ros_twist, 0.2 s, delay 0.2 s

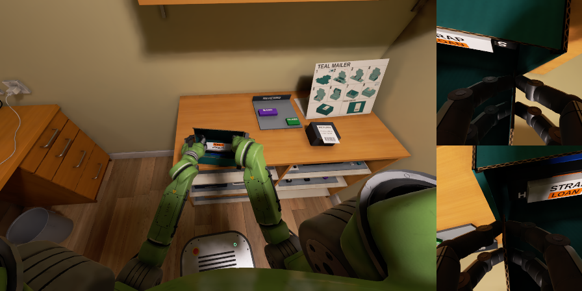R 505 -172 887, 69 -14 -71, 30 95 11, 0, tips 18 -12 145, 18 2 144, -18 3 144, -18 -10 144. L 556 17 872, 87 -21 -45, 16 98 -14, 0, tips 18 12 144, 18 -1 143, -18 -2 145, -18 11 145. Base. Camera 99 -10 1473, 56 -8 -82, -15 -99 0

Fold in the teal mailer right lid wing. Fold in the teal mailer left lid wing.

right_twist: {linear: {x: -0.004, y: -0.003, z: -0.005}, angular: {x: -0.02, y: -0.03, z: 0.02}}
right_gripper: {position: 0.000}
right_thumb: {thumb_x: 0.000, thumb_y: 0.000, thumb_z: 0.000}
right_index: {index_x: 0.000, index_y: 0.000, index_z: 0.000}
right_middle: {middle_x: 0.000, middle_y: 0.000, middle_z: 0.000}
right_ring: {ring_x: 0.000, ring_y: 0.000, ring_z: 0.000}
left_twist: {linear: {x: -0.001, y: 0.002, z: -0.004}, angular: {x: 0.01, y: -0.05, z: -0.03}}
left_gripper: {position: 0.000}
left_thumb: {thumb_x: 0.000, thumb_y: 0.000, thumb_z: 0.000}
left_index: {index_x: 0.000, index_y: -0.005, index_z: 0.005}
left_middle: {middle_x: 0.000, middle_y: 0.005, middle_z: -0.004}
left_ring: {ring_x: 0.000, ring_y: 0.000, ring_z: 0.000}
cmd_vel: {linear: {x: 0.000, y: 0.000}, angular: {z: 0.00}}
